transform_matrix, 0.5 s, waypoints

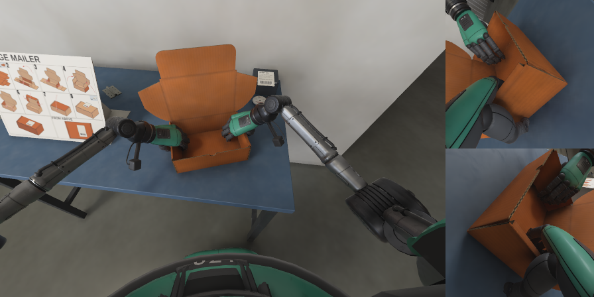R 540 -112 24, 40 -7 -92, -9 99 -11, 65, tips 15 7 124, 21 87 125, 4 87 125, -13 87 122, -28 89 109. L 502 130 20, 30 4 -95, -13 99 0, 23, tips 16 -33 122, 21 -73 125, 4 -71 126, -12 -70 122, -27 -71 109. Base. Head -5 50. Camera 102 -8 550, 59 -6 -81, -9 -100 0
right matrix: -0.914 -0.086 0.397 0.540 -0.123 0.990 -0.068 -0.112 -0.387 -0.111 -0.915 0.024; gripper: 0.065; thumb: 0.015 0.007 0.124; index: 0.021 0.087 0.125; middle: 0.004 0.087 0.125; ring: -0.013 0.087 0.122; little: -0.028 0.089 0.109
left matrix: -0.943 -0.135 0.305 0.502 -0.128 0.991 0.041 0.130 -0.307 -0.001 -0.952 0.020; gripper: 0.023; thumb: 0.016 -0.033 0.122; index: 0.021 -0.073 0.125; middle: 0.004 -0.071 0.126; ring: -0.012 -0.070 0.122; little: -0.027 -0.071 0.109
base: 0.000 0.000 0.000
head: -0.088 0.874

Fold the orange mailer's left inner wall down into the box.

right matrix: -0.912 -0.096 0.400 0.539 -0.142 0.986 -0.087 -0.112 -0.386 -0.136 -0.912 0.014; gripper: 0.069; index: 0.025 0.095 0.125; little: -0.027 0.089 0.109
left matrix: -0.938 -0.135 0.320 0.503 -0.125 0.991 0.050 0.133 -0.323 0.007 -0.946 0.023; gripper: 0.002; thumb: 0.016 -0.045 0.119; index: 0.021 -0.062 0.123; middle: 0.005 -0.062 0.123; ring: -0.013 -0.066 0.121; little: -0.027 -0.066 0.109
head: -0.086 0.874
